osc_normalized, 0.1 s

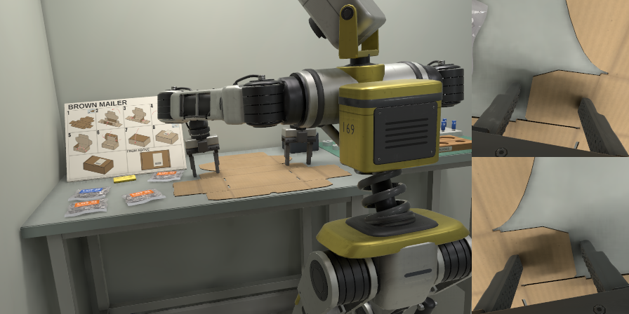R 540 -53 15, 0 6 -100, -7 -100 -6, 68. L 564 275 17, -1 -6 -100, -8 -99 6, 68. Base. Camera -792 494 386, 95 -23 -23, -25 -97 -7

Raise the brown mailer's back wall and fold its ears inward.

[0.000, 0.000, 0.000, 0.000, 0.000, 0.000, -0.24, 0.000, 0.000, 0.000, 0.000, 0.000, 0.000, -0.24, 0.000, 0.000, 0.000]
